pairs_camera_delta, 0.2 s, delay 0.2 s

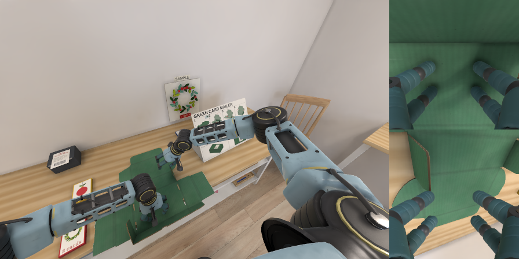R -153 172 665, -52 59 62, -75 3 -66, 46, tips 18 -31 131, 19 30 131, -19 30 131, -19 -31 131. L -171 362 574, 0 77 64, -91 27 -33, 45, tips 19 31 131, 19 -31 131, -19 -30 131, -19 31 131. Base. Camera 1463, 0 -77 -64

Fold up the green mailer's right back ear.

R: position x=+86 y=+35 z=-23 rotation rx=+10.2 ry=-11.7 rz=-13.0 grip=-1 thumb thumb_x=+0 thumb_y=+1 thumb_z=+0 index index_x=+0 index_y=+1 index_z=+1 middle middle_x=+0 middle_y=+0 middle_z=+0 ring ring_x=+0 ring_y=+0 ring_z=+0 | L: position x=-7 y=-16 z=+5 rotation rx=+0.2 ry=-0.4 rz=-0.1 grip=+1 thumb thumb_x=+0 thumb_y=+0 thumb_z=+0 index index_x=+0 index_y=-1 index_z=+1 middle middle_x=+0 middle_y=-3 middle_z=+1 ring ring_x=+0 ring_y=+0 ring_z=+1 | base forward=+0 left=+0 turn_left=+0.0
